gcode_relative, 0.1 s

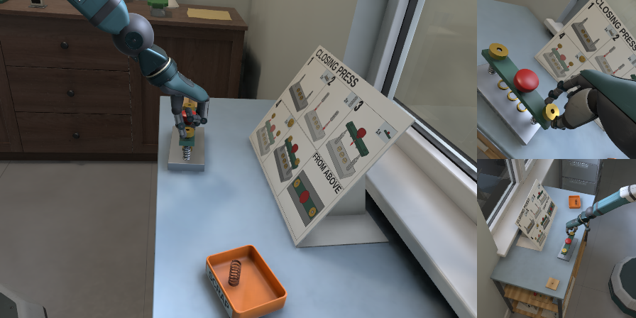R 629 -132 99, 0 0 -100, 97 -25 0, 3, tips 0 33 124, 30 59 125, 6 44 70. Camera 287 -837 502, 49 71 -51, 85 -51 10

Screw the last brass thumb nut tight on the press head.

G91 G1 X0.0 Y0.0 Z0.0 A0.0 B0.0 C0.0 S0.0
M100 (thumb) 1.3 -0.6 0.0
